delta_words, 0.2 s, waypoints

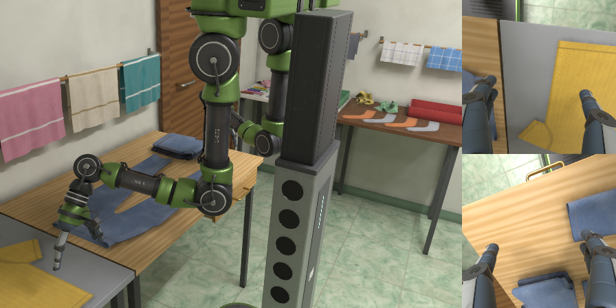R 6 736 1701, 0 100 -1, -65 -1 -76, 126, tips 0 -75 146, 12 74 147, -12 74 147. L -393 735 939, 0 100 0, -46 0 -89, 126, tips 0 75 145, 12 -74 147, -12 -74 147. Base. Camera 1631, 2 41 91, 100 -5 0

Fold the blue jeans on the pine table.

R down 14 L down 14
